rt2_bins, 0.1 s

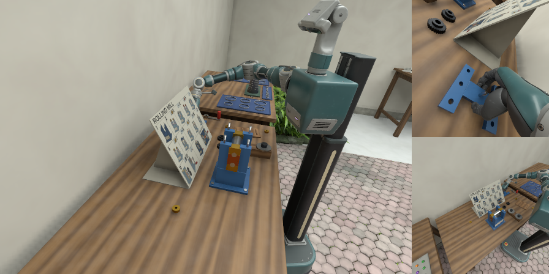R 491 -360 775, 1 -1 -100, 33 94 0, 34, tips 15 24 123, 23 73 125, 6 73 125, -10 40 63, -21 39 57. Base. Camera 564 845 1362, -11 -86 -49, -99 8 8

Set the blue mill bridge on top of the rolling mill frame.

0 128 128 133 128 128 128 205 128 128 128 128 128 128 128 128 128 128 128 127 128 128 128 128 128 128
